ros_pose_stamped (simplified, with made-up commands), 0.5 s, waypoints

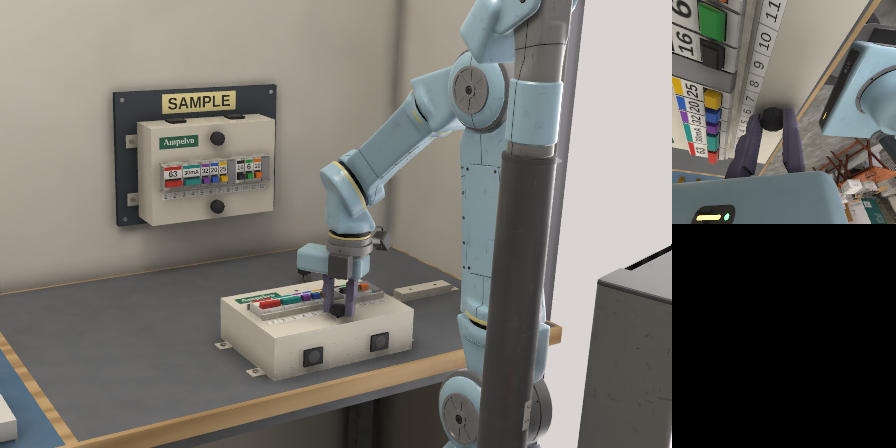R 366 -59 88, 0 0 -100, -95 -32 0, 24. Base. Camera -511 980 621, 63 -72 -28, -75 -66 4
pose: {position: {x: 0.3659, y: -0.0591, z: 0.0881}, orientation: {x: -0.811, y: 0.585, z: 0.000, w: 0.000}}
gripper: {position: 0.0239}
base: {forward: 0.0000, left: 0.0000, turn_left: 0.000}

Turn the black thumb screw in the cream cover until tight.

pose: {position: {x: 0.3666, y: -0.0499, z: 0.0880}, orientation: {x: -0.511, y: 0.859, z: -0.001, w: 0.000}}
gripper: {position: 0.0189}
